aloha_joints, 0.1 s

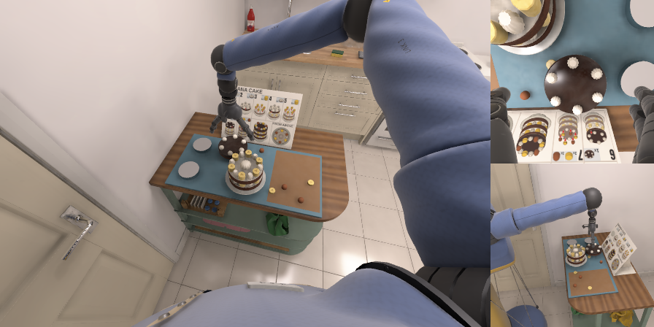R joints 101 17 -120 86 -65 12 96, 844 -46 988, 0 -1 -100, 45 89 -1, 152, tips 0 -103 170, 15 101 172, -15 101 172. Torso joints 826. Base. Head -8 51. Camera 134 -15 1635, 62 -8 -78, -14 -99 0
[1.765, 0.292, -2.086, 1.498, -1.132, 0.210, 1.676, 1.00, 0.000, -0.103, 0.170, 0.015, 0.101, 0.172, -0.015, 0.101, 0.172, 0.826, 0.000, 0.000, 0.000, -0.138, 0.891]

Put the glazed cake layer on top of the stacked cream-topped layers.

[1.750, 0.281, -2.101, 1.469, -1.112, 0.203, 1.611, 1.00, 0.000, -0.103, 0.170, 0.015, 0.102, 0.171, -0.015, 0.101, 0.172, 0.826, 0.000, 0.000, 0.000, -0.138, 0.891]
